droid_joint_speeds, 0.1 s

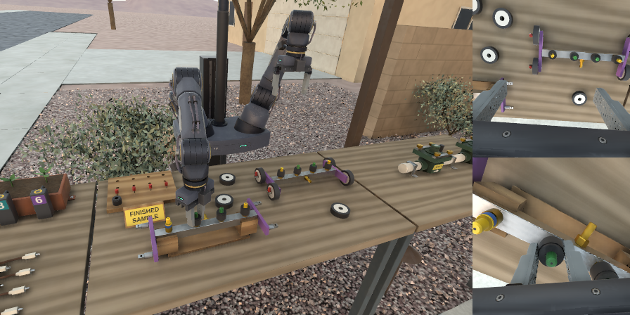R joints -2 63 -23 47 0 69 -42, 652 -284 98, 0 0 -100, -56 83 0, 31. L joints -28 19 1 76 -18 96 29, 430 113 408, 0 0 -100, 0 100 0, 110. Torso joints 592. Base. Camera 1260 -419 641, -82 34 -47, 35 93 6

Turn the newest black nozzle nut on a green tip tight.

[-0.17, 0.07, -0.47, 0.00, 0.46, 0.01, 1.86, 1.00, 0.00, 0.00, 0.00, 0.02, 0.00, -0.01, 0.00, 0.00, 0.004, 0.000, 0.000, 0.00]
